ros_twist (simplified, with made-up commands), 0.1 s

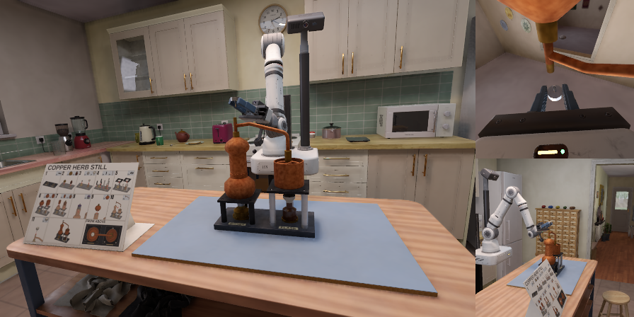R 604 -38 421, 78 -44 45, 51 86 -3, 30. Base. Camera 1360 196 402, -93 -30 -20, -29 95 -7

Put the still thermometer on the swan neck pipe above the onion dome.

twist: {linear: {x: 0.004, y: -0.008, z: -0.073}, angular: {x: 0.00, y: 0.00, z: 0.00}}
gripper: {position: 0.024}
cmd_vel: {linear: {x: 0.000, y: 0.000}, angular: {z: 0.00}}
